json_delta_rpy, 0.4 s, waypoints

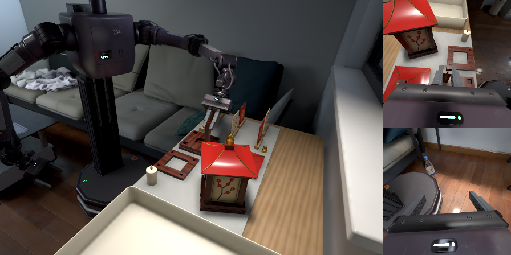R 102 -365 523, 58 58 -57, 71 -71 0, 110. L 679 88 910, 23 -70 -68, -95 -31 0, 17. Base. Camera 1162 -515 1338, -60 63 -50, 70 71 5

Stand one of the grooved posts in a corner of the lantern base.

{"right": {"position": {"x": -0.2, "y": 1.0, "z": 0.7}, "rotation": {"roll": 0.2, "pitch": -0.3, "yaw": 0.0}}, "left": {"position": {"x": 0.1, "y": -0.8, "z": -5.8}, "rotation": {"roll": -0.6, "pitch": 0.0, "yaw": 0.0}, "grip": 0.00}, "base": {"forward": -0.1, "left": -0.3, "turn_left": 0.0}}
